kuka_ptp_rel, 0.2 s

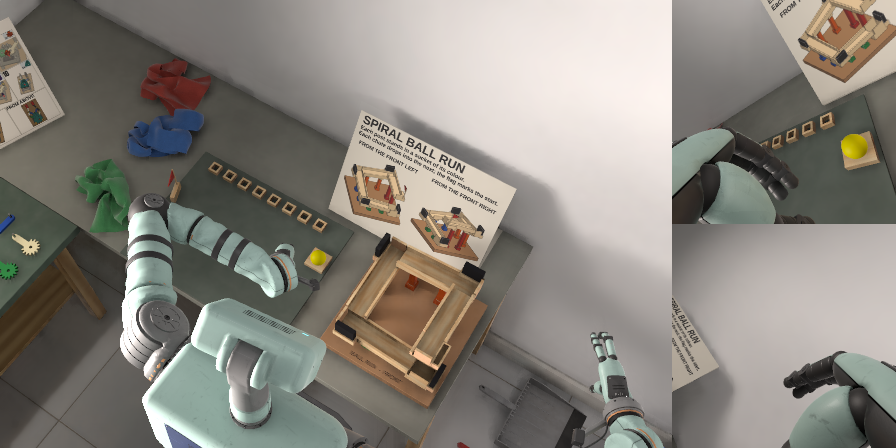R joints 1 67 35 101 126 -69 -13, 457 -463 1133, 50 29 -82, 71 41 58, 81, tips 13 -10 103, 18 89 104, 3 90 105. L joints 63 58 -76 131 79 -126 163, 411 198 894, 1 1 -100, -84 -54 -2, 24, tips 12 -21 105, 18 -58 106, 4 -58 105. Torso joints 265. Base. Camera -203 -299 2501, 42 25 -87, 53 -85 1

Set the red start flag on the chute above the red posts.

R: PTP_REL {A1 0.01, A2 -0.01, A3 -0.01, A4 -0.05, A5 0.03, A6 -0.02, A7 -0.04}
L: PTP_REL {A1 -1.87, A2 5.49, A3 1.44, A4 -2.13, A5 -0.11, A6 3.02, A7 0.08}
L: GRIP(24.5)
